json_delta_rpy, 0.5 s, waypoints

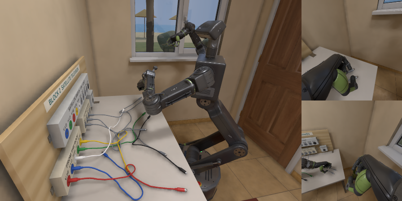R 325 -234 406, 4 57 -82, 100 -8 -1, 10, tips 17 29 107, 17 65 108, 7 44 74, -10 40 66, -21 40 59. L 452 21 105, -13 -48 -87, -97 25 1, 10, tips 18 -29 106, 18 -65 108, 7 -43 74, -10 -40 66, -22 -39 60. Base. Camera 56 1074 574, 28 -85 -45, -94 -33 3

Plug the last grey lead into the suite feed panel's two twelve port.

{"right": {"position": {"x": 0.2, "y": -0.1, "z": -0.1}, "thumb": {"thumb_x": 0.8, "thumb_y": -0.3, "thumb_z": -0.1}, "index": {"index_x": -0.1, "index_y": -0.2, "index_z": 0.0}, "middle": {"middle_x": 0.0, "middle_y": 0.1, "middle_z": 0.2}, "little": {"little_x": 0.3, "little_y": 0.0, "little_z": 0.1}}, "left": {"position": {"x": 6.9, "y": 2.1, "z": -74.7}, "rotation": {"roll": -0.1, "pitch": -0.5, "yaw": 0.0}, "thumb": {"thumb_x": 0.1, "thumb_y": 0.0, "thumb_z": 0.0}, "index": {"index_x": 0.0, "index_y": 0.1, "index_z": 0.0}, "middle": {"middle_x": 0.0, "middle_y": 0.0, "middle_z": 0.1}, "ring": {"ring_x": -0.1, "ring_y": 0.1, "ring_z": -0.4}, "little": {"little_x": 0.6, "little_y": -0.1, "little_z": -0.5}}, "base": {"forward": 0.0, "left": 0.1, "turn_left": 0.0}}
